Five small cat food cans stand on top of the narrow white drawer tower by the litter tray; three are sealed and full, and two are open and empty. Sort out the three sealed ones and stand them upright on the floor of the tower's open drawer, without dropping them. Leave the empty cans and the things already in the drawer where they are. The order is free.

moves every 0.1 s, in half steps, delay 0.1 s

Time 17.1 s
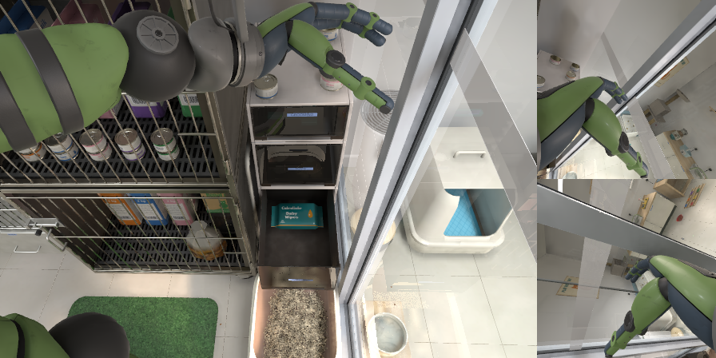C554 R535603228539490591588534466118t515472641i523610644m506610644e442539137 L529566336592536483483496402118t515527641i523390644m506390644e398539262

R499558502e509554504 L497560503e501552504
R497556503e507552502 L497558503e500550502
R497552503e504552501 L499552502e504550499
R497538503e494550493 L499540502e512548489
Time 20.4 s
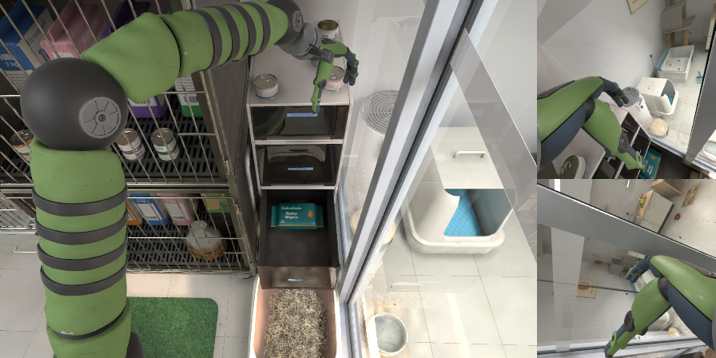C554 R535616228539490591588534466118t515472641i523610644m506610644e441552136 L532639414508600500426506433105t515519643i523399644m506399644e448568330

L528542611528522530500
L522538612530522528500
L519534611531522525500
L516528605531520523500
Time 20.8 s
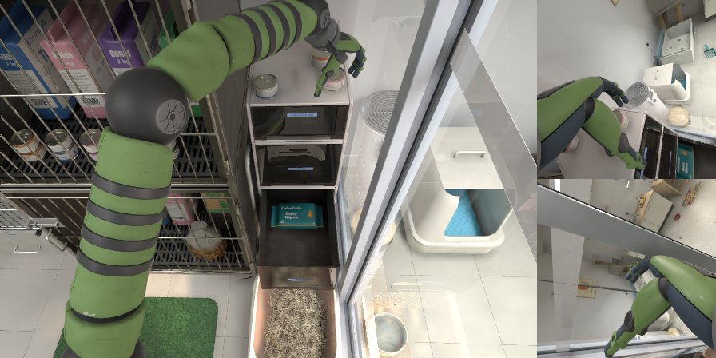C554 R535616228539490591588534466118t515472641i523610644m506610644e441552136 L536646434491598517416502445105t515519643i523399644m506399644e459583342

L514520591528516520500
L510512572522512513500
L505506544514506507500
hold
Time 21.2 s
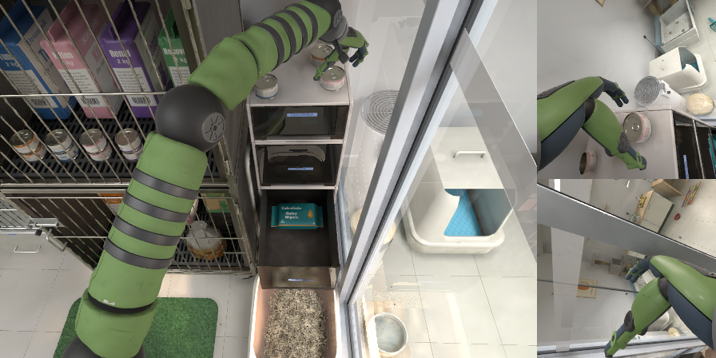C554 R536616228539490591588534466118t515472641i523610644m506610644e441552136 L539648450482593533412500453105t515519643i523399644m506399644e466594348

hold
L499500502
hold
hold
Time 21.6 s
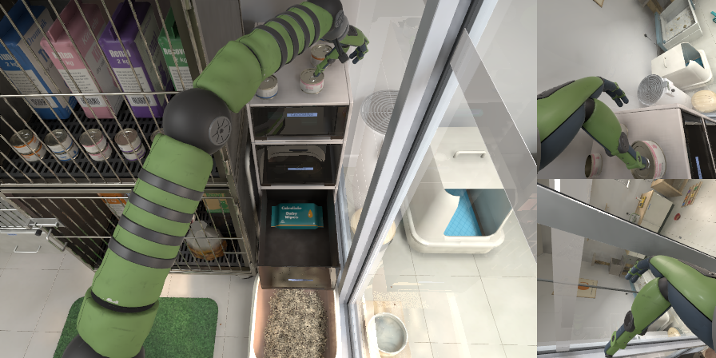C554 R535616228539490591588534466118t515472641i523610644m506610644e441552136 L539648452482592535411500454105t515519643i523399644m506399644e467594348

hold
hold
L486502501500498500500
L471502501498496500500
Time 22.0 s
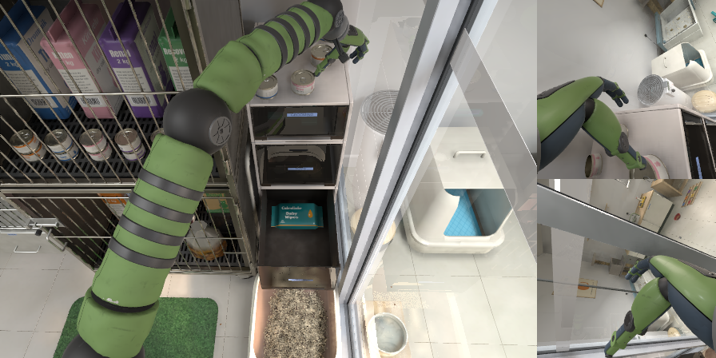C554 R535616228539490591588534466118t515472641i523610644m506610644e441552136 L539648452482592535412500453105t515519643i523399644m506399644e467594348

L451502496499488502500
L436502491499482502500
L425502488500478500500
L421502489500476498500
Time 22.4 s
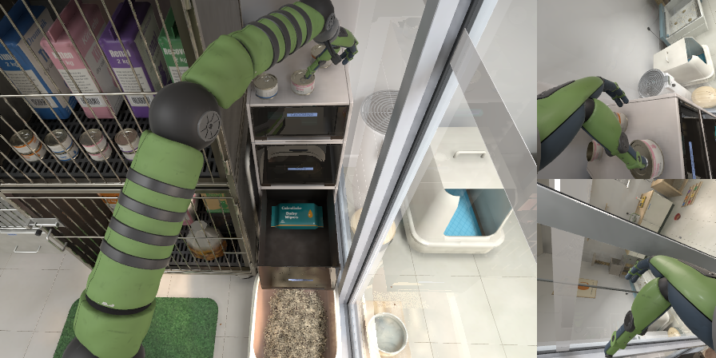C554 R535616228539490591588534466118t515472641i523610644m506610644e441552136 L529649450478592533416499446105t515519643i523399644m506399644e462586344

L428506493500478498500
L441512496498482499500
L463512501498488499500
hold
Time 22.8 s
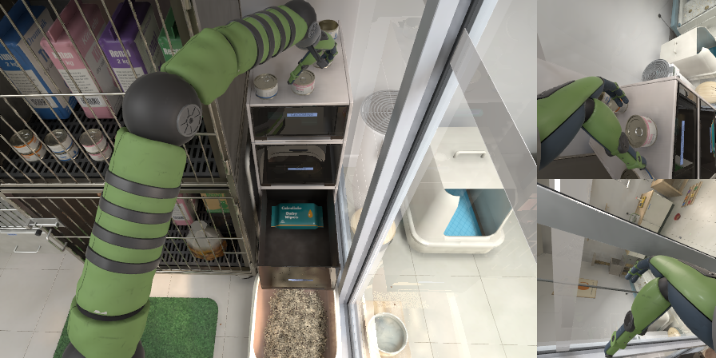C554 R535616228539490591588534466118t515472641i523610644m506610644e441552136 L518650449476592530423500436105t515519643i523399644m506399644e458581340

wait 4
L497502503
hold
L495504505
hold
hold
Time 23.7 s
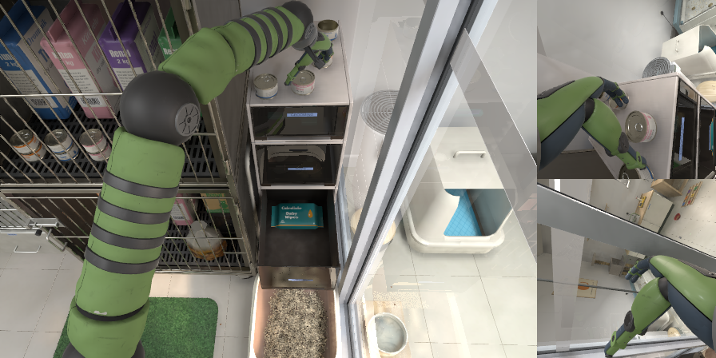C554 R535616228539490591588534466118t515472641i523610644m506610644e441552136 L517650449475592529423500436105t515519643i523399644m506399644e458581341

L499502502
hold
L495514505t500496500i500504500m500505500
L488536511
L485554516t500497502i500504500m500505500
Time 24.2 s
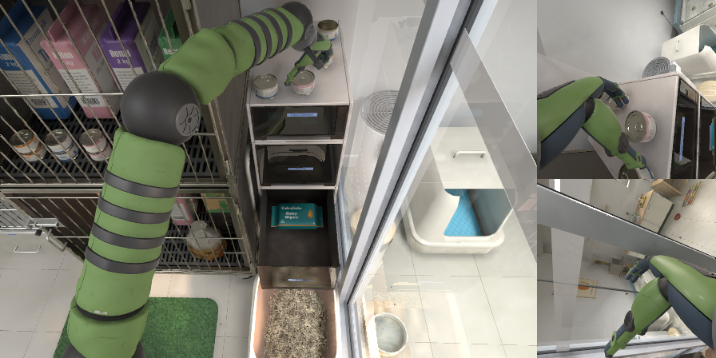C554 R535616228539490591588534466118t515472641i523610644m506610644e441552136 L517652449475592529423500436098t516515643i523402644m506403644e458581341

L485562516t500498501i500504500m500505500
L488552511i500504500m500505500
L490538509t499499501i500504500m500505500
L493524506t499496498i500504500m500505500
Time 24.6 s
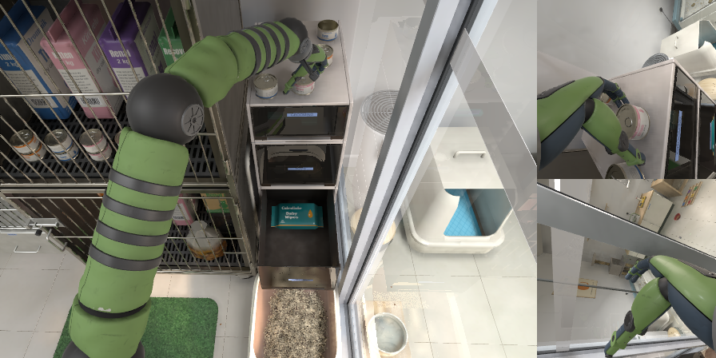C554 R535616228539490591588534466118t515472641i523610644m506610644e441552136 L515661451475592529423500436091t515514645i523407644m506409644e458584343

Li500504500m500505500
Lt500499500i500504500m500505500
Lt500499501i500505500m500505500
Lt500501499i500505500m500505500
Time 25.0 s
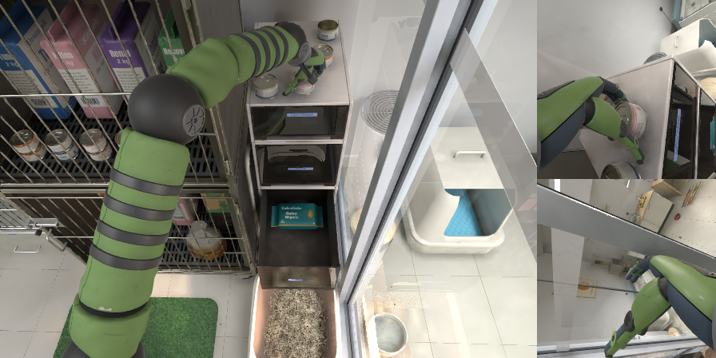C554 R535616228539490591588534466118t515472641i523610644m506610644e441552136 L515663452476592529423500436084t515512645i523411644m506415644e459584344

Li500505500m501500500
Li500505500m500498500
Li500505500m500498500
Lt501495502i500502500m500502500
Lt501483505i500509499m500507499
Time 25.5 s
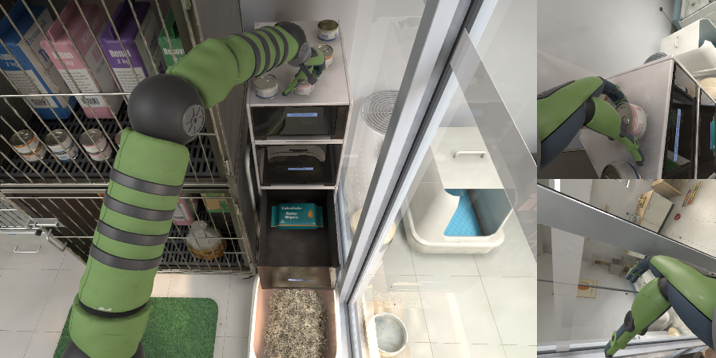C554 R535616228539490591588534466118t515472641i523610644m506610644e441552136 L515663452476592529423500436083t515513642i523415644m506415644e458584344

Lt501472506i499517497m500510498
Lt500471505i499520496m500511497
L499496502t500475504i499522496m500512497
L498486500
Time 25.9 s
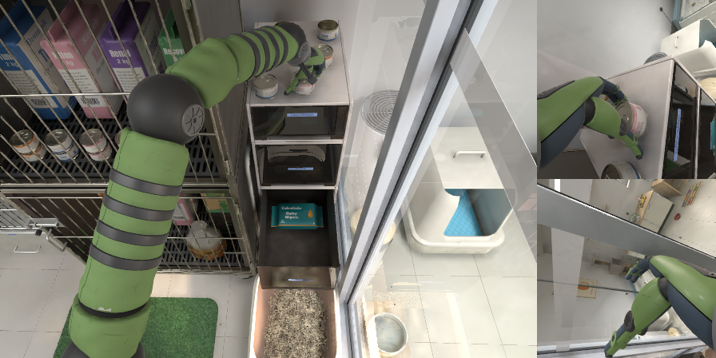C554 R535616228539490591588534466118t515472641i523610644m506610644e441552136 L515662452476592530423500436073t515504646i523415644m506417644e458584344

L498466499t501479503i498523496
L497446495
L498440492
L498442492
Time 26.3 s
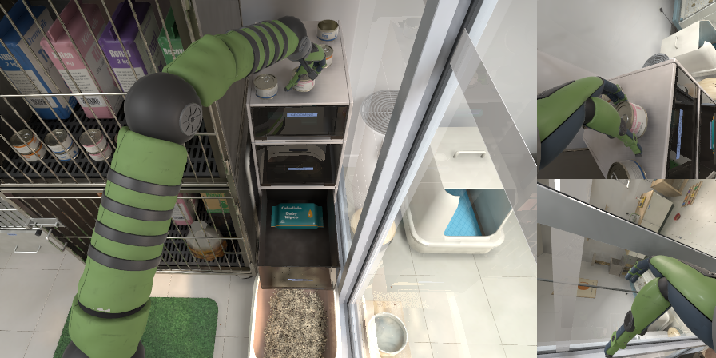C554 R535616228539490591588534466118t515472641i523610644m506610644e441552136 L515656451475592529423500436071t514502647i523415644m506417644e457581342

L497462497
hold
L497496503
hold
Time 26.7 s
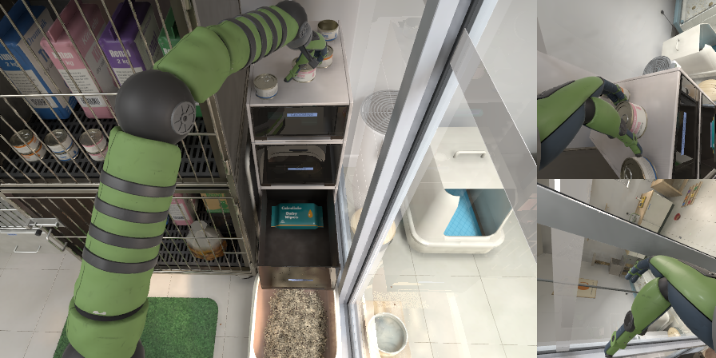C554 R535616228539490591588534466118t515472641i523610644m506610644e441552136 L515650450475592529423500436071t514502647i523415644m506417644e457580341

hold
L502500477500506500500t501481502
L508500449500514500500
L514500416500524500500
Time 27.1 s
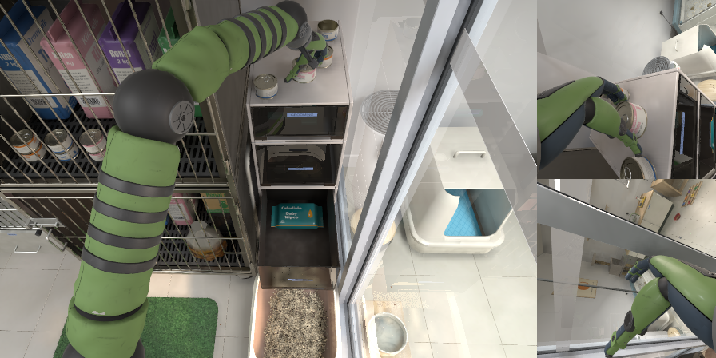C554 R536616228539490591588534466118t515472641i523610644m506610644e441552136 L515650448476592530422500437072t514503646i523415644m506417644e456579340

L518506397500530500500
L520524390500532500500
L521548394500530500500t502481503m500512498
L518580415498526500500
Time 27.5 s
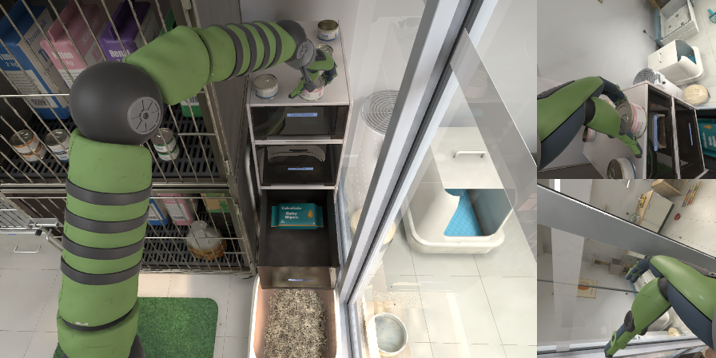C554 R535616228539490591588534466118t515472641i523610644m506610644e441552136 L519653428482592535411500453072t514503646i523415644m506417644e449568330

L518606438498522500500
L515622459498516499500
L515630469498512499500
L511630477500510498500
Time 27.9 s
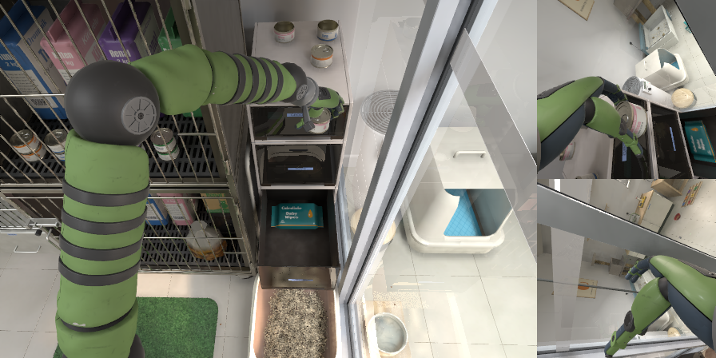C554 R535616228539490591588534466118t515472641i523610644m506610644e441552136 L523673418486592536407500464072t515503646i523415644m506418644e450571332

L508632482500510500500
L504632484500510500500
L501634485
L495632487500506500500
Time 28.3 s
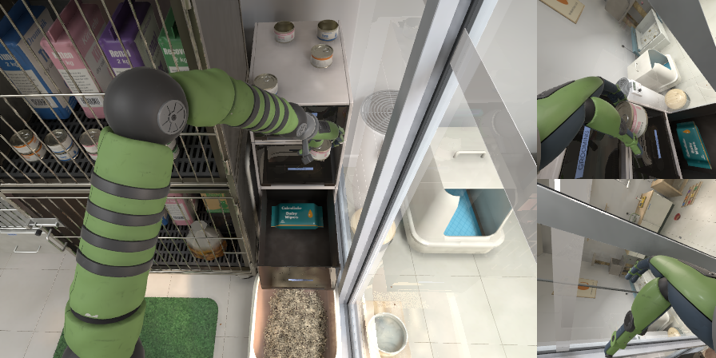C554 R535616228539490591588534466118t515472641i523610644m506610644e441552136 L524696415488592537405500469072t515503646i523415644m506418644e457579340

L491632488500506500500
L485632491
L484634492500504498500
L480632493t500482503
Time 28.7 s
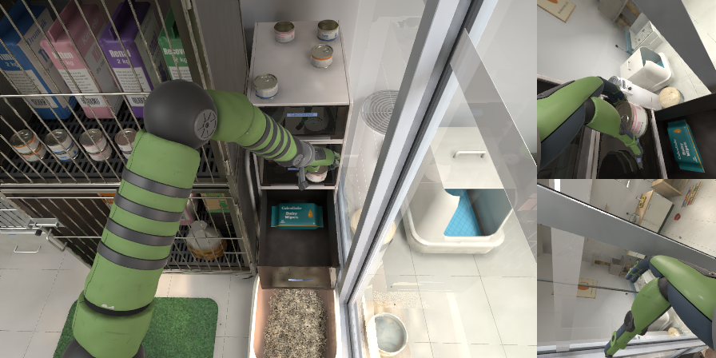C554 R535616228539490591588534466118t515472641i523610644m506610644e441552136 L523719413489592537404500472072t515503646i523415644m506418644e464591347

L476632494500502500500
L476632496500502500500
L476632496
L478632495500502500500
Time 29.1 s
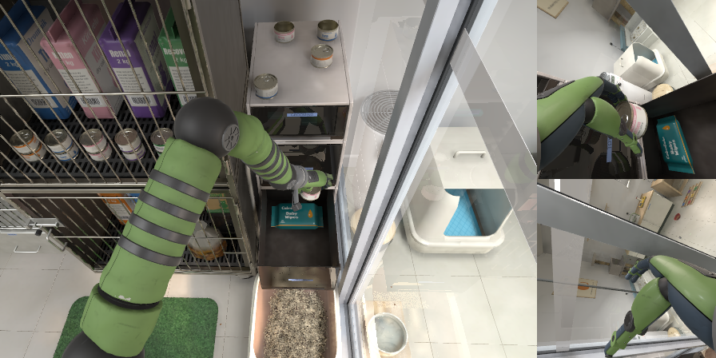C554 R535616228539490591588534466118t515472641i523610644m506610644e441552136 L519743412489592537404500473069t514502647i523416644m506419644e469607354

L480632495500502500500
L484632496
L485634498500502498500
L487634499
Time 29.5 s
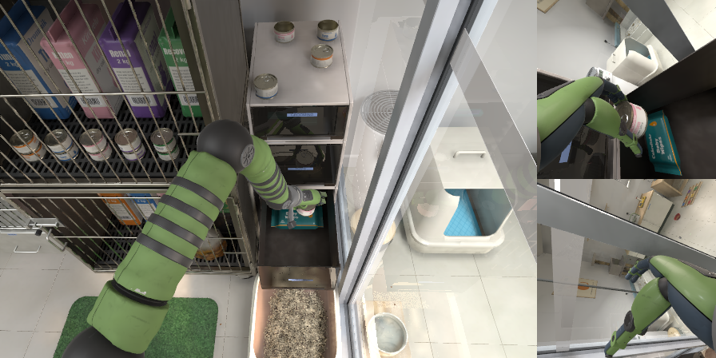C554 R535616228539490591588534466118t515472641i523610644m506610644e441552136 L516766411490592537404500474070t514502647i523416644m506419645e473626359

L491634498500502500500t501484502m500510498
L496632499
L496634499500502500500
L494634500
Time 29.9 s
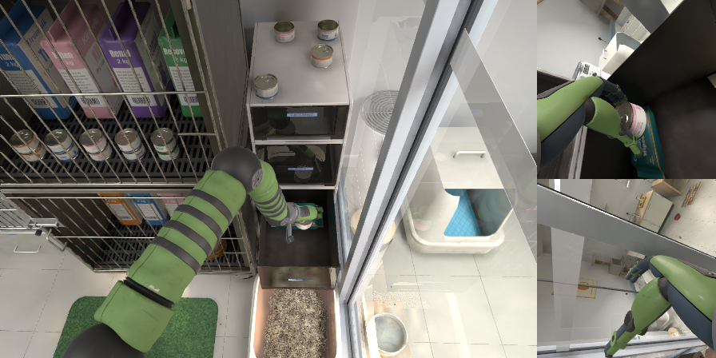C554 R535616228539490591588534466118t515472641i523610644m506610644e441552136 L515787410490592537403499475070t514503646i523417644m506419645e475642361

L496632499
L498626499
L498616500
L500596500
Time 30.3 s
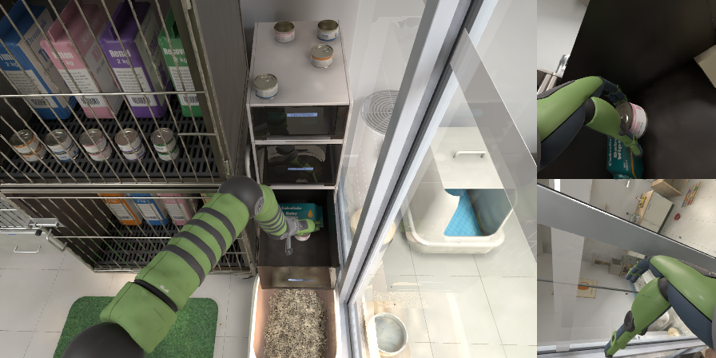C554 R535616228539490591588534466118t515472641i523610644m506610644e441552136 L515810410490592537403499475071t514503646i523417644m506419645e474666360

L500574500
L500552500
L498536500
L498522500
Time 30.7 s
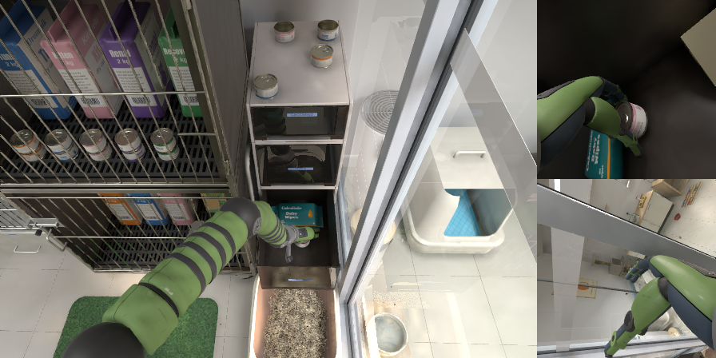C554 R535616228539490591588534466118t515472641i523610644m506610644e441552136 L515823410490592537403500475071t514503646i523417644m506419645e471684355

hold
hold
hold
Lt501488502i498516498m501507499
L500502500t500496501i499505500m500502500
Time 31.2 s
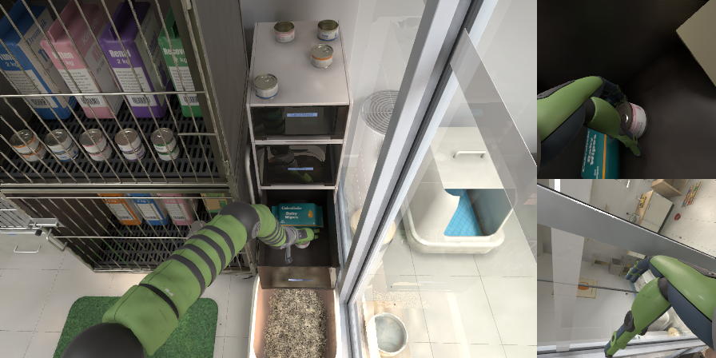C554 R535616228539490591588534466118t515472641i523610644m506610644e441552136 L515824410491592537403500475071t514503646i523417644m506419645e471686355

L500500500t500501502i500499500m500499500
L500498500t500499501m500499500
Lt500501498i500498500m500498500
L499492502t500503497i500497500m500497500
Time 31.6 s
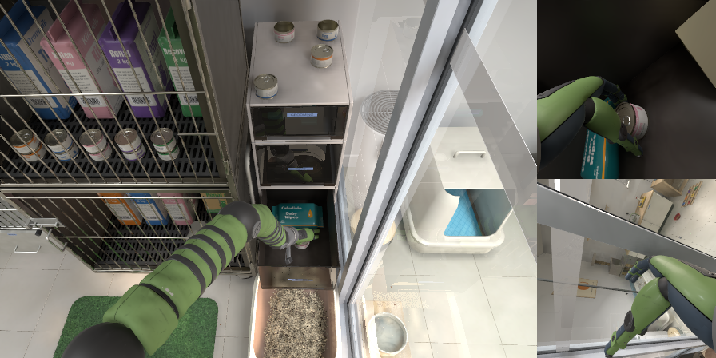C554 R535616228539490591588534466118t515472641i523610644m506610644e441552136 L515824410490592537403500475073t514504647i523415645m506418645e471685355

L498482500t500507498i500493499m500493499
L498466500t501515498i500484499m500484499
L500438500t501518497i500485499m500483499
L499410502t501512497i500492500m500489499
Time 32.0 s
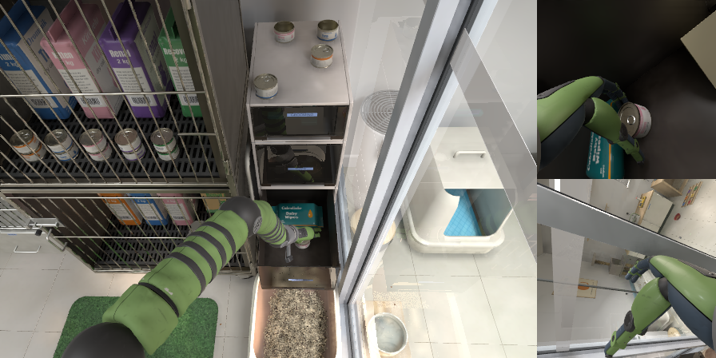C554 R535616228539490591588534466118t515472641i523610644m506610644e441552136 L515820410490592537403500475097t515515645i523402644m506405645e472682356

L499386504t500504499i500499500
L497372503t500498500i500502500m501500500
L497366503t500498500m500501500
L493366506t500497500
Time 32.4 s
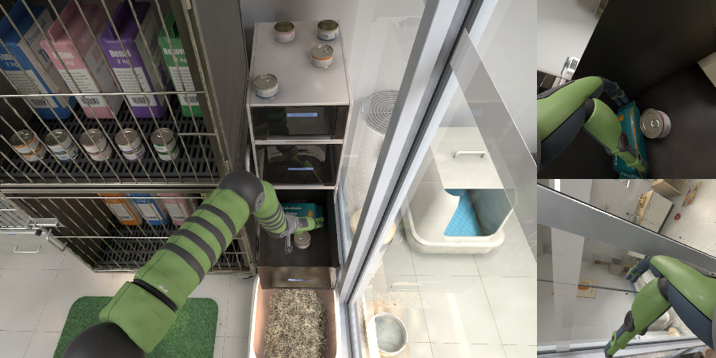C554 R535616228539490591588534466118t515472641i523610644m506610644e441552136 L515800410491592538403500475108t515521643i523399644m506398644e475662360

L495366505
L495366505
L498364507e478372493
L498364507496498499500e472376488
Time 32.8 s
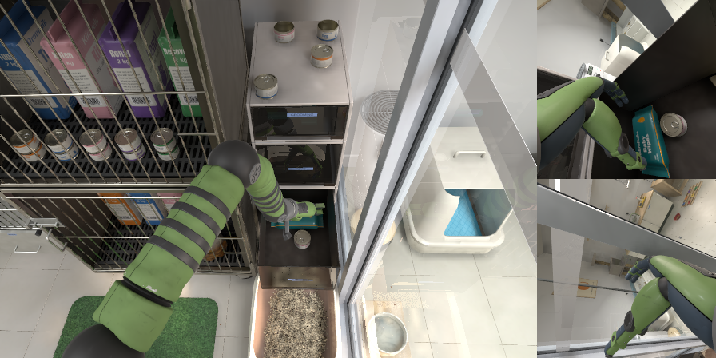C554 R535616228539490591588534466118t515472641i523610644m506610644e441552136 L514773411490592538403500475105t515519643i523399644m506399644e473632361

L502366508494496500500e469380483
L504366507493494498500e469386477
L510366508493492498500e468392473
L510366508491490498500
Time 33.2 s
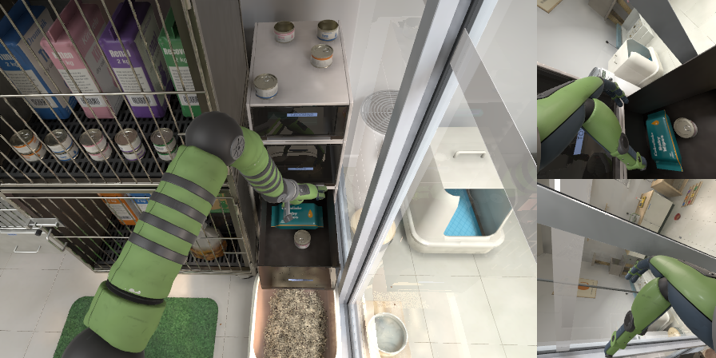C554 R535616228539490591588534466118t515472641i523610644m506610644e441552136 L515749412490593534404500472105t515519643i523399644m506399644e467611357

L512364507491490498500
L514366507489488497500
L514366507489488497500
L510366508489486497500
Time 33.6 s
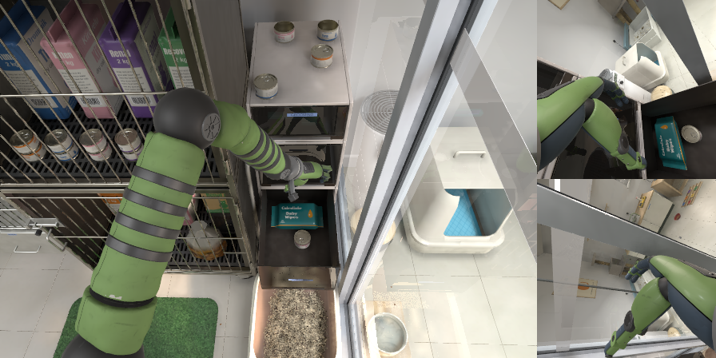C554 R535616228539490591588534466118t515472641i523610644m506610644e441552136 L517728413490595529406500467105t515519643i523399644m506399644e461598353

L506364509491486496500
L503364505493484496500
L495364505493482498500
L491364504493482498500
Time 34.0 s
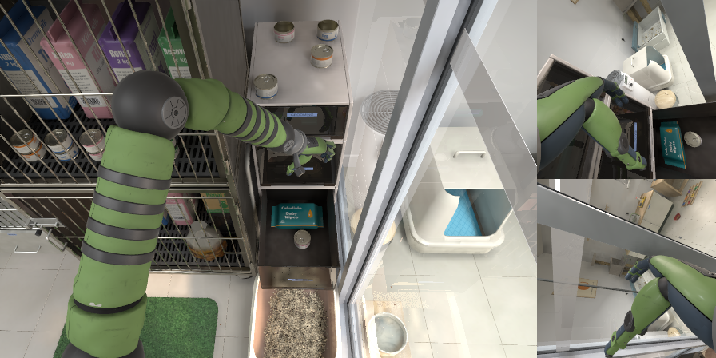C554 R535616228539490591588534466118t515472641i523610644m506610644e441552136 L519701413489597523410500457105t515519643i523399644m506399644e451581344

L483366504493480498500
L476368504495478497500
L467370510498474499500
L462374520500470500500
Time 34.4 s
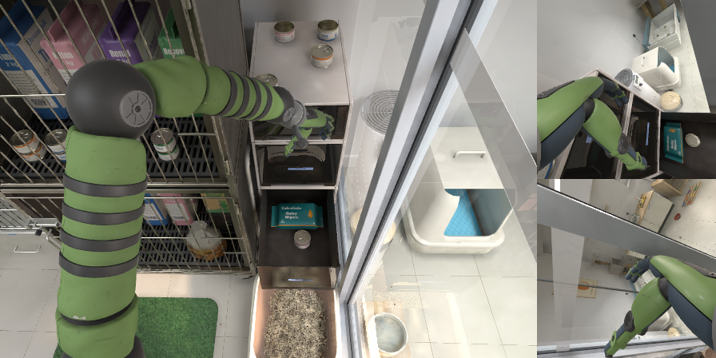C554 R535616228539490591588534466118t515472641i523610644m506610644e441552136 L516680413488598519415500447105t515519643i523399644m506399644e446572336

L454384540503466503500
L448398563508464506500
L443422586511462512500
L443444603514460515500
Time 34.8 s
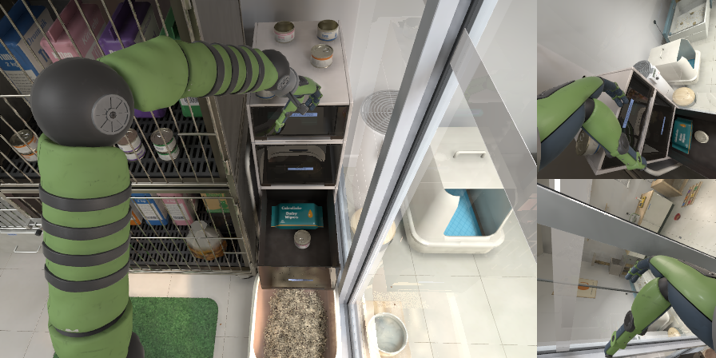C554 R535616228539490591588534466118t515472641i523610644m506610644e441552136 L506658422481596519430500429105t515519643i523399644m506399644e444565327

L443460609513460517500
L447466608513462517500
L453474594512468516500
L463480573510476514500
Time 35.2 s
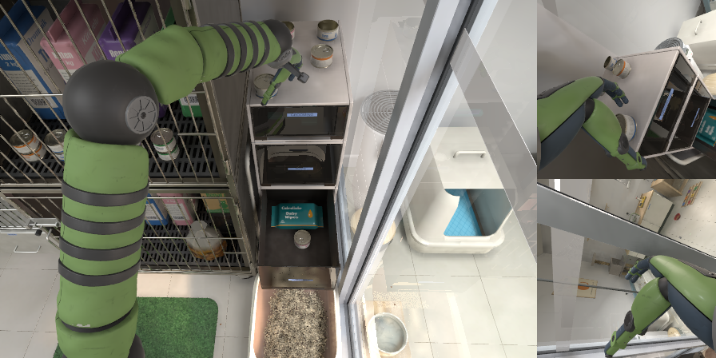C554 R535616228539490591588534466118t515472641i523610644m506610644e441552136 L497652439469593519446499416105t515519643i523399644m506399644e449569331

L478488545506486509500
hold
L496500507
hold
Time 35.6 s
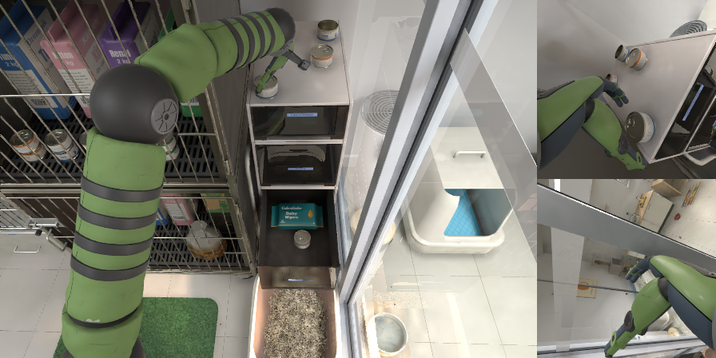C554 R535616228539490591588534466118t515472641i523610644m506610644e441552136 L494649446463591520454500411105t515519643i523399644m506399644e453573335

hold
L486526510t500498500i500503500m500503500
L477548514t500496500i500505500m500505500
L471564515t500496501i500505500m500505500
L477562514t499497502i500505500m500505500
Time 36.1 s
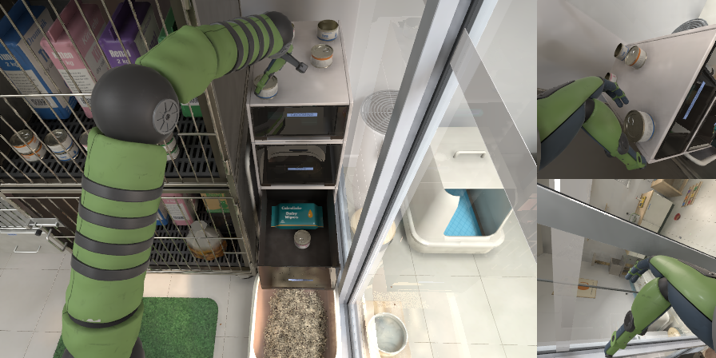C554 R535616228539490591588534466118t515472641i523610644m506610644e441552136 L492653447462591520454500411100t516517643i523402644m506402644e453574335

L484548510t500497500i500505500m500505500
L487532507t500499501i500505500m500505500
Lt500498500i500505500m500505500
L495508503t500496499i500505500m500505500
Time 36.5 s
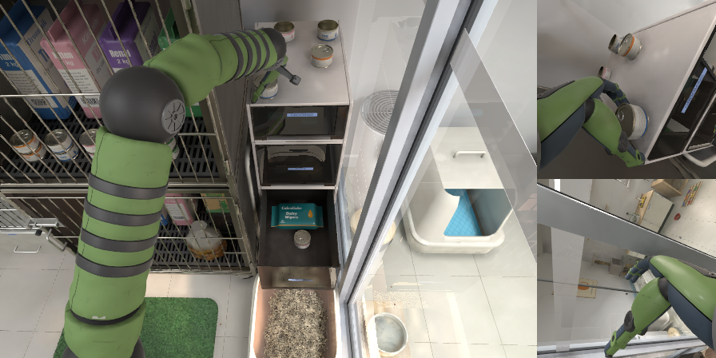C554 R535616228539490591588534466118t515472641i523610644m506610644e441552136 L489661448462591520454500411090t515513644i523408644m506408644e454576337

Lt500494498i500505500m500505500
Lt500494499i500505500m500505500
Lt500501499i501500500m500505500
Lm500505500
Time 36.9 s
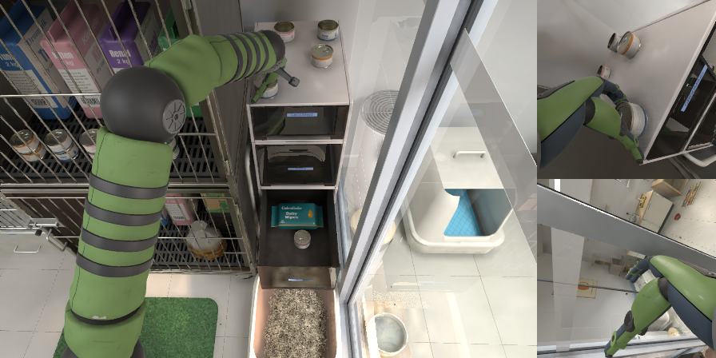C554 R535616228539490591588534466118t515472641i523610644m506610644e441552136 L489662449462591520454500411082t515511643i523413644m506415644e454576338

Lt500499500m501500500
Lt500487504i499508500m500502500
Lt500475506i498515498m500506498
L499500502t500469506i498521497m500511497
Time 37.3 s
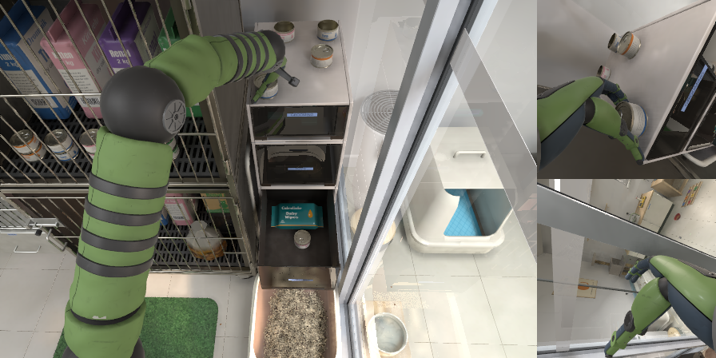C554 R535616228539490591588534466118t515472641i523610644m506610644e441552136 L489662449463591520454500411081t515510643i524413644m506416644e454576338

L498494500
L498484500t501477503i499522496m500512497
L497464497t502480502i498523496m500513497
L497446495
